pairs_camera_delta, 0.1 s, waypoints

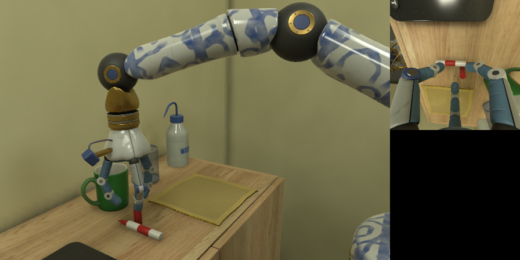R -126 138 663, 6 97 23, -47 -18 87, 47, tips 0 -32 146, 27 16 146, -27 16 146. Camera 389, -1 -96 -26

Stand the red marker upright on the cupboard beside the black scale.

position x=+4 y=+54 z=+15 rotation rx=+0.0 ry=-0.2 rz=+0.2 grip=+1 thumb thumb_x=+0 thumb_y=-1 thumb_z=-1 index index_x=+0 index_y=+0 index_z=+0 middle middle_x=+0 middle_y=+0 middle_z=+0
